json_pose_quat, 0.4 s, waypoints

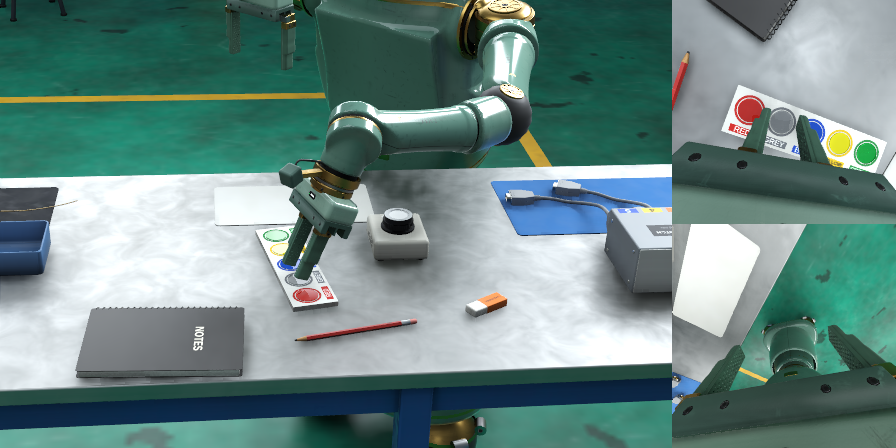R 462 -39 200, 0 0 -100, 0 -100 0, 110. L 749 293 34, 37 -18 -91, -43 -90 0, 34. Camera 1820 1204 839, -70 -55 -46, -63 78 3
{"right": {"position": [0.462, -0.039, 0.200], "rotation": [0.000, 1.000, 0.001, -0.001], "gripper": 0.110}, "left": {"position": [0.749, 0.293, 0.034], "rotation": [0.047, 0.954, -0.217, 0.203], "gripper": 0.034}}

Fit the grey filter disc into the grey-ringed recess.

{"left": {"position": [0.730, 0.292, 0.082], "gripper": 0.104}}
